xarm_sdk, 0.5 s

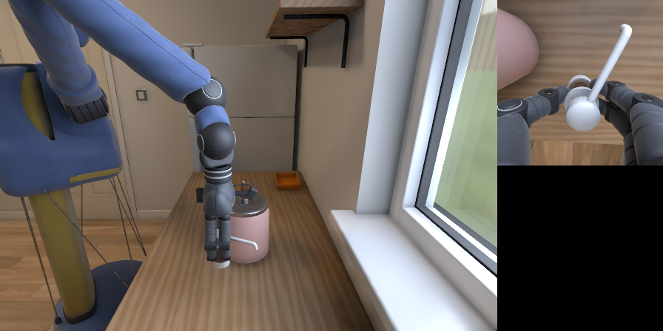R 280 -927 142, 0 1 -100, -53 -85 -1, 30, tips 0 -27 176, 15 23 177, -15 27 178. Base. Camera 55 -1435 548, 48 81 -34, 86 -52 -1
arm.set_servo_cartesian([280.1, -926.5, 141.9, -179.6, 0.5, -32.1])
arm.set_gripper_position(166)
arm.move_thumb(0.0, -27.4, 175.5)
arm.move_index(15.2, 23.0, 177.0)
arm.move_middle(-15.2, 26.9, 177.8)
base.move(0.0, 0.0, 0.0)

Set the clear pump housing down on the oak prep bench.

arm.set_servo_cartesian([265.7, -939.1, 56.8, -180.2, 0.4, -32.1])
arm.set_gripper_position(83)
arm.move_thumb(0.0, -0.4, 164.6)
arm.move_index(15.2, 6.7, 171.7)
arm.move_middle(-15.2, 3.5, 169.7)
